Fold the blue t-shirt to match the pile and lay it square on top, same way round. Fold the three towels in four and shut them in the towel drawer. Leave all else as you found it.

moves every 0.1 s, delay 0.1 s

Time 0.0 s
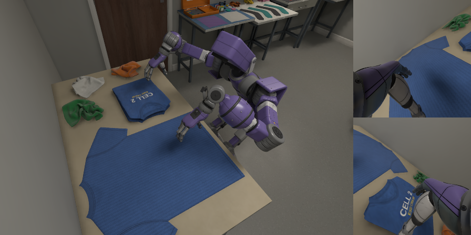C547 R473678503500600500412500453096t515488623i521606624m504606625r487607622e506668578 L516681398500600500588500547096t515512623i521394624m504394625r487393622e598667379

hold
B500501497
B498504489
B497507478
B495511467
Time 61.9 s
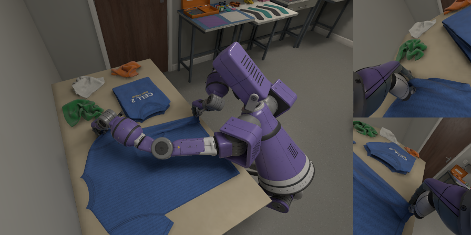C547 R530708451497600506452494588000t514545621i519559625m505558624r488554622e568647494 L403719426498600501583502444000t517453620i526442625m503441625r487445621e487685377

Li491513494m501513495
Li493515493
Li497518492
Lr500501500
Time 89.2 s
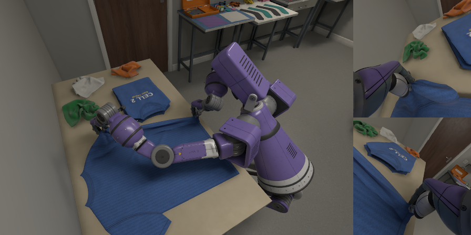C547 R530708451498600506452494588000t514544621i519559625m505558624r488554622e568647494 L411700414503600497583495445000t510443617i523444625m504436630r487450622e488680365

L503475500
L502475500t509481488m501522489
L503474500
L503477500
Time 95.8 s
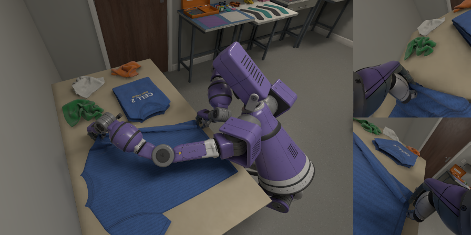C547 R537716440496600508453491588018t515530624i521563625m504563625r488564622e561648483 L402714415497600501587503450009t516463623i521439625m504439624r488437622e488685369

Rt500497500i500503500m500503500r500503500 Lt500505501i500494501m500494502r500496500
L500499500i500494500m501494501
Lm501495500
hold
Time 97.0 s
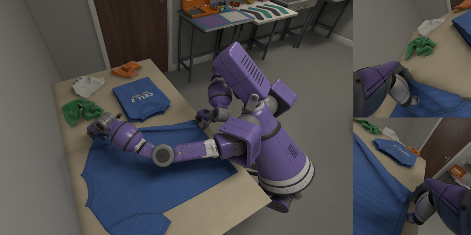C547 R537716440496600508453491588035t515522624i521571625m504572625r488573622e562648483 L402713415498600501587503450040t515479624i522424625m504424625r488427622e487685369

R498477501t500496500i500504500m500504500r500504500e509483502 L515469503t500505500i499494500m500495500r500495500
R498475503499498500500e511485507 L520470507500501500500r500497500
R497477510499495499500t500497500i500502500e511498519 L525477513500503500500i501500500m500499500r500498500
R495478520499493499500e514506530 L529482519500504499500i500503500m500502500
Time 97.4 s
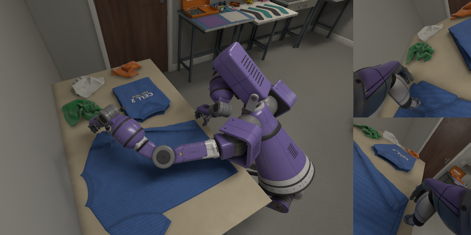C547 R536706441496600507451492587044t515518624i521576625m504577625r488577622e565643485 L409701417497600501586503450050t515484624i520418625m504419625r488422622e488683366

R495482530499493499500i500501500m500501500r500501500e519510537 L530487523500504499500t500501500i500503500r500499500
R495484536498494499500i500501500e527504539 L528490524500504499500m500502500e500498499
R495488539499494499500t500499500i500501500r500501500e534492534 L525492523500503499500
R495489540499495499500i500501500e539484529 L523493523500503499500
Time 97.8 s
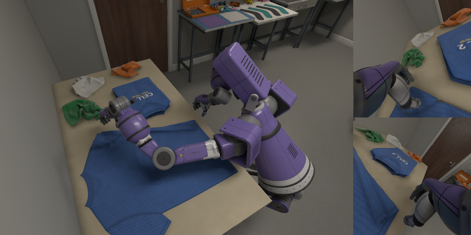C547 R534699453497600504443495582046t515516624i521577625m504577625r488578622e572645499 L421696426498600501583503445049t515485624i521421625m504421625r488421622e488683364

R495491540499495499500i500501500m500501500r500501500e538491528 L521494523500503499500
R495492541499496500500 L520496523500503499500
R495494541500496500500 L519497523
R496495541500496500500 L518497522499502500500
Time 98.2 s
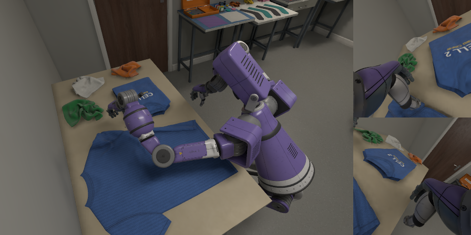C547 R532696469498600503437496578047t515516624i521578625m504578625r488579622e588642511 L429694435498600501581502442049t515485624i521421625m504421625r488421622e488682366

R495495541499496500500t500499500i500501500m500501500r500501500 L517497522499502500500t500501500m500499500r500499500
R496496541499497500500 L516498522500502499500
R496496542500497499500 L515498522500502499500
R496497541500497499500 L515498521500502500500
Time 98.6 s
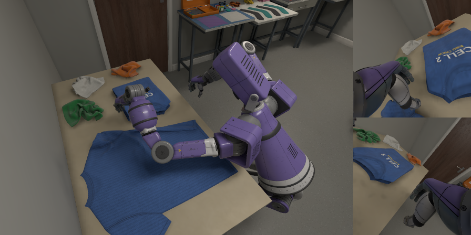C547 R531694486498600502433498574049t515515624i521579625m504579625r488579622e600647520 L436693444499600501580501440050t515485624i521421625m504420625r488420622e487683371

R496497541500497500500t500499500 L515498522500502500500i500499500
R496498541500498500500 L514499522
R496498542500498500500e521507508 L515499523500502499500
R496498542499497500500e519506506 L514499522
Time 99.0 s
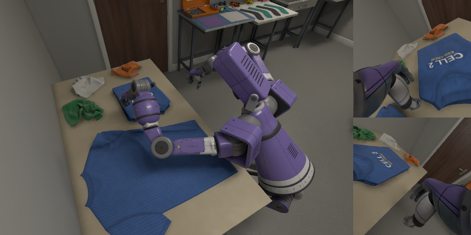C547 R529693503500600502430499572050t515514624i521579625m504579625r488580622e610651525 L442692453499600501578501438050t515486624i521420625m504420625r488420622e486683377

R497498541499497500500i500501500m500501500r500501500 L514499521500502500500t500501500r500499500
R497499541500498500500 L514500522e500497514
R496499541500498500500 L513500522500502500500
R496499541500498500500 L513499522
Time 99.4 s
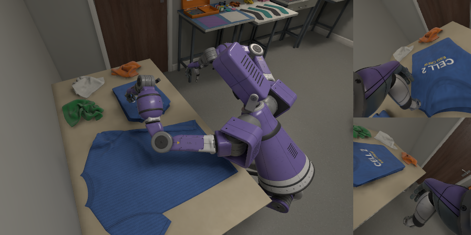C547 R528692518500600500428500569050t515514624i521579625m504580625r488580622e616654527 L448692461499600500577501436051t515486624i521420625m504420625r488419622e486682383

R497500539500498500500t500499500 L511500521
R498499533500498500500 L510500518500501500500
R498500525 L508500514m500499500
R499500518500499501500 L506500510
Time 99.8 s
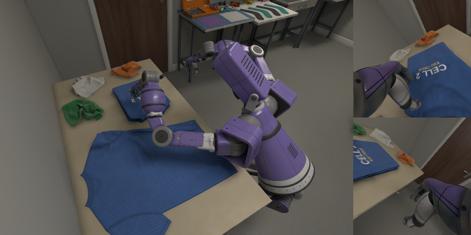C547 R527692535501600500426501567051t515514624i521580625m504580625r488580622e619657528 L453692470499600500576501435051t515486624i521420625m504420625r488419622e487681390

R499500512 L504500507
hold
hold
R500500500
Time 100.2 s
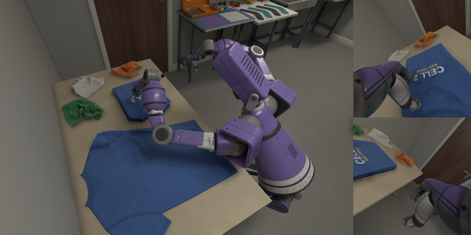C547 R526692539500600500425500566051t515513624i521580625m504580625r488580622e619658528 L454692472499600500576501435051t515486624i521420625m504419625r488419622e487681392

hold
B500499502
B501498507
B503496516
B505494525
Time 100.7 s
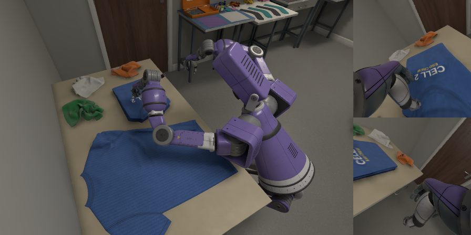C547 R525692539500600500425500566051t515513624i521580625m504580625r488580622e618658529 L454692471499600500576501435051t515486624i521420625m504419625r488419622e487681392

B507491534
B509488543
B510487550
B511485558
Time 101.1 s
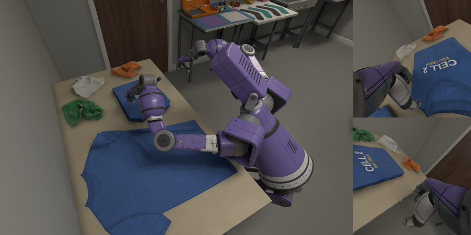C547 R511692533500600500418500557051t515513624i521580625m504580625r488580622e607658533 L447692458499600500583501444051t515486624i521420625m504419625r488419622e489681385

B512484563
B514482568
B515481574
B516479580
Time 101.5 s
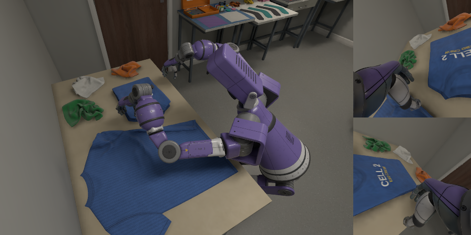C547 R489692521500600500409500541051t515513624i521580625m504580625r488580622e584658537 L440692435499600500592501460051t515486624i521420625m504419625r488419622e494681371

B517479584
B517479585
B518478587
B518478586
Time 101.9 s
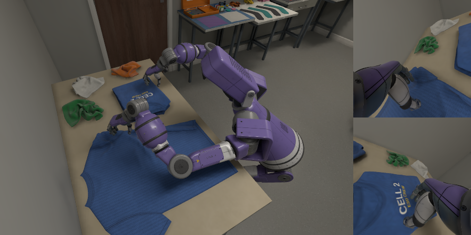C547 R463692498500600500402500518051t515513624i521580625m504580625r488580622e552658537 L436692403499600500599501483051t515486624i521420625m504419625r488419622e504681354

B518477588
B518478588
B517479584
B517479583
